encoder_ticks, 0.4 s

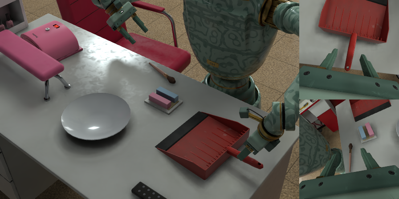R joints 56 58 -22 122 -96 108 -59, 406 -188 989, -13 74 -66, 97 -4 -24, 62. L joints -48 131 34 65 -57 86 -126, 584 403 891, -2 -40 -91, -100 6 0, 62. Torso joints 209. Camera 1421 767 1849, -57 -51 -65, -64 76 -4
2689,2710,1803,3439,956,3274,1382,62,1506,3541,2435,2783,1398,3028,612,62,209

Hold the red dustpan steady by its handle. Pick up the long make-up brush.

2851,2662,1610,3469,818,3402,1429,50,1469,3545,2446,2792,1415,2979,628,62,209
